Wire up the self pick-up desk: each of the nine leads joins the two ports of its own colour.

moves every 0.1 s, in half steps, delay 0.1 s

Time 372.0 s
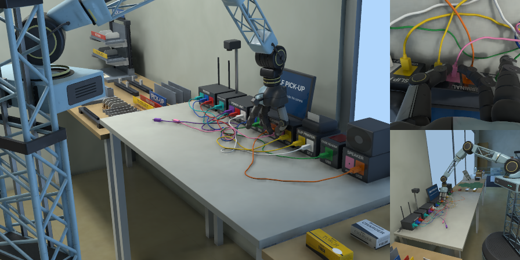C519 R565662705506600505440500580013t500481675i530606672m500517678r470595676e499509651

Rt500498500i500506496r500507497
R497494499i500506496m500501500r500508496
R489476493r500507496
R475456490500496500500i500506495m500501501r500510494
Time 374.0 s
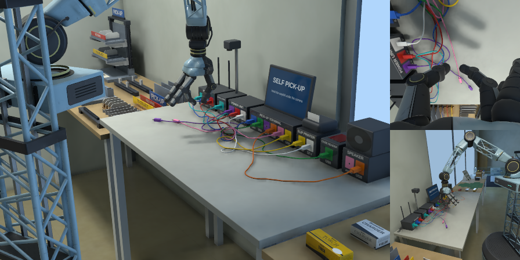C519 R492643753497600505416500446020t500477676i530625657m500520678r470622659e484493670

R398514581500438500500e493538562
R398518581500442500500e492542563
R399522578500446500500
R405526576500452500500
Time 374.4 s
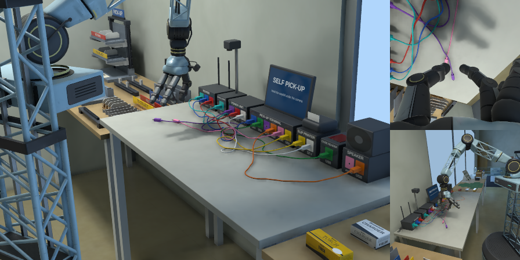C519 R472646770495600503447500415020t500477676i530625657m500520678r470622659e482501684

R416536566502462499500
R436542552502472499500
R462546529502482499500
R481544513501490502500
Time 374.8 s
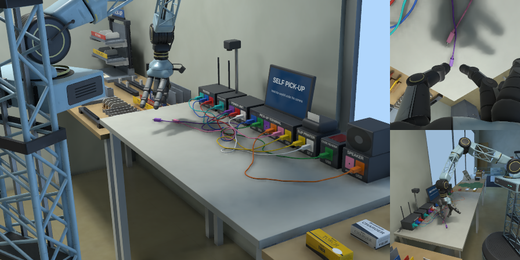C519 R456653783495600501470500405020t500477676i530625657m500520678r470622659e478510697

R494528502
hold
hold
hold
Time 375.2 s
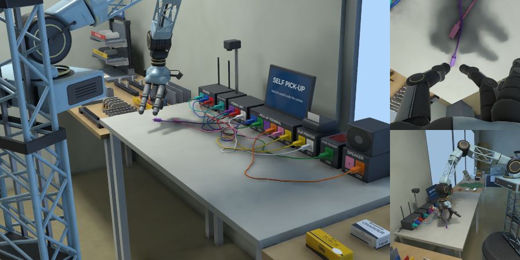C519 R455658783494600501473500404020t500477676i530625657m500520678r470622659e478513698

R503504501
R503518501500504500500
R501534502500506500500
R501548502502506499500
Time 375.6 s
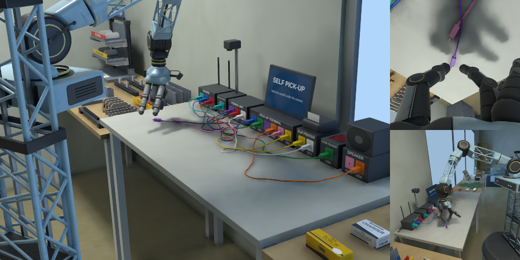C519 R455660784494600501471500404020t500477676i530625657m500520678r470622659e478515699

R501550502502506499500
R500542500
R500530500e505524507
R502516499
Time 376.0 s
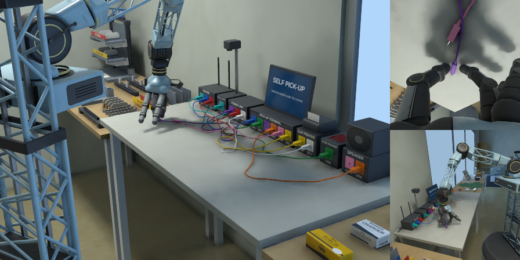C519 R455670784494600502468500405020t500477676i530625657m500520678r470622659e478520702

R502506499
hold
Rm500501500
hold
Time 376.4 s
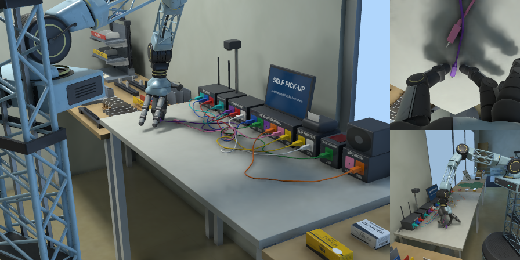C519 R455671784495600503468501405020t500478675i530625657m500521678r470622659e479521702

Rt500503500m500497500r500502498
Rt500504500m500496500
hold
Rt500504500m500496500r500503497
Rt500504500m500496500
Rt500504500m500496500
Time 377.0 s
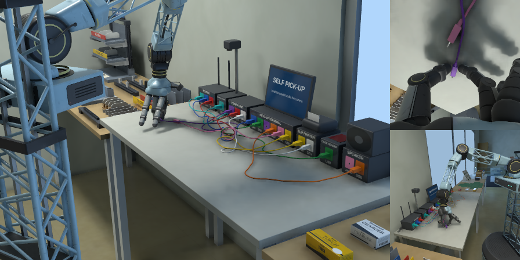C519 R455670784495600503468501405013t500480676i530625657m500516678r470621660e478521702

Rt500505500m500495500
Rt500503499i500499501m500495498
Rt500509496i500495504m500485493r500501499
Rt500515493i500493506m500477488r500497503
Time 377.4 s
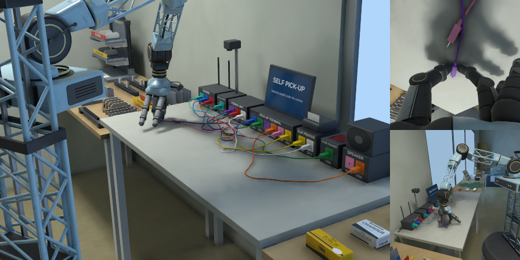C519 R455670784495600503468501405009t500481676i530624658m500514678r470620661e478520702

R499500498t500517492i500493506m500476488r500493505
R499494498i500492506r500492506
R499482498i500492506r500493505
R502472499t500515494i500492506r500492505
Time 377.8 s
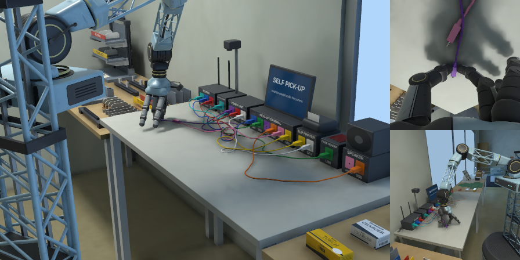C519 R455669784495600502468501405007t500483675i530614665m500513677r470612667e478520702

R502462499i500492505r500493505
R500456500i500492505r500493504
R497452499i500492505r500495503
R500454500i500492504r500499500
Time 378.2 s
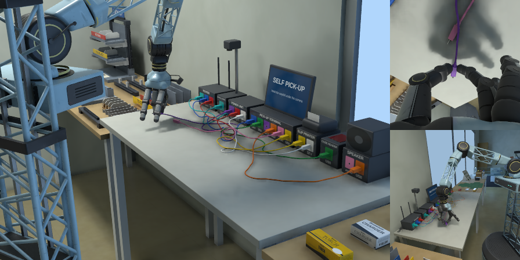C519 R455661784495600503468501405007t500483675i530605671m500513677r470603673e478514699

R500468500r500498501
R500486500
Ri500495502r500496502
R500500500
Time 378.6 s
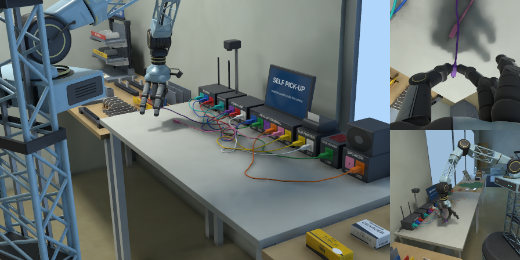C519 R455657784495600502468500405007t500483675i530596675m500513677r470600674e478511698

hold
R502494499500502500500r500497501
R513472489498508501500
R530444476498516501500
R548422458498530501500r500497501
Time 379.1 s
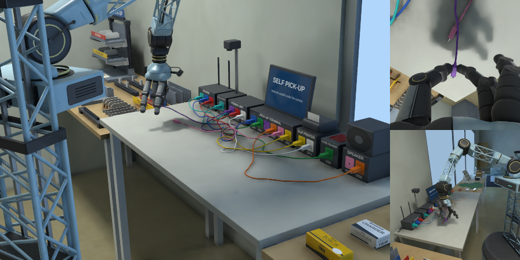C519 R457653783494600502464500407007t500483675i530595676m500513677r470597675e478510697

R561416447499540503500
R571416439497550503500
R576420435496554506500e510438417
R579428432496560506500e508444418
